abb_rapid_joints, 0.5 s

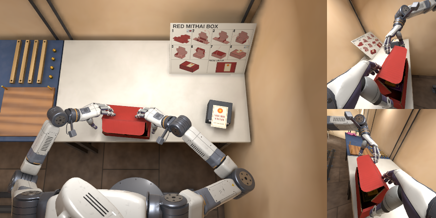R joints 24 53 -45 118 73 -43 -3, 440 -102 950, -7 37 -93, 66 72 23, 91, tips 15 -6 125, 21 103 124, 4 99 125, -13 99 122, -28 98 105. L joints 13 33 -20 112 72 -68 -20, 451 99 950, -11 -36 -93, -58 78 -23, 91, tips 15 5 125, 22 -104 125, 4 -98 126, -13 -99 122, -28 -98 105. Torso joints 786. Base. Camera 134 -192 2188, 29 1 -96, 2 -100 0
T_ROB_R: MoveAbsJ [24.1,52.6,-44.7,117.5,73.4,-43.2,-3.3], vmax, fine, tool0;
T_ROB_R: g_MoveTo 91.3;
T_ROB_R: Set_thumb [14.8,-5.6,124.8];
T_ROB_R: Set_index [20.9,102.8,124.3];
T_ROB_R: Set_middle [4.0,98.6,125.2];
T_ROB_R: Set_ring [-12.7,99.1,121.7];
T_ROB_R: Set_little [-27.6,98.5,105.2];
T_ROB_L: MoveAbsJ [13.1,32.7,-20.4,112.2,71.7,-68.4,-19.8], vmax, fine, tool0;
T_ROB_L: g_MoveTo 90.7;
T_ROB_L: Set_thumb [15.4,4.8,124.5];
T_ROB_L: Set_index [21.7,-103.8,124.6];
T_ROB_L: Set_middle [4.2,-97.9,125.6];
T_ROB_L: Set_ring [-12.5,-98.8,121.9];
T_ROB_L: Set_little [-27.8,-98.3,105.4];
Set_torso [786.1];
Set_base [0.0,0.0,0.0];

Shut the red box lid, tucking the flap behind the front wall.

T_ROB_R: MoveAbsJ [24.0,47.2,-44.6,127.5,44.2,-61.4,33.1], vmax, fine, tool0;
T_ROB_R: g_MoveTo 79.0;
T_ROB_R: Set_thumb [14.8,2.0,125.9];
T_ROB_R: Set_index [21.2,95.4,126.5];
T_ROB_R: Set_middle [4.0,96.5,125.2];
T_ROB_R: Set_ring [-12.7,94.1,121.7];
T_ROB_R: Set_little [-27.6,94.5,107.2];
T_ROB_L: MoveAbsJ [13.1,30.9,-24.5,123.3,48.0,-75.5,9.3], vmax, fine, tool0;
T_ROB_L: g_MoveTo 78.5;
T_ROB_L: Set_thumb [15.4,-2.4,125.5];
T_ROB_L: Set_index [20.5,-96.5,126.0];
T_ROB_L: Set_middle [4.2,-95.9,125.6];
T_ROB_L: Set_ring [-12.5,-94.8,121.9];
T_ROB_L: Set_little [-27.8,-95.3,107.4];
Set_base [0.0,0.1,0.0];
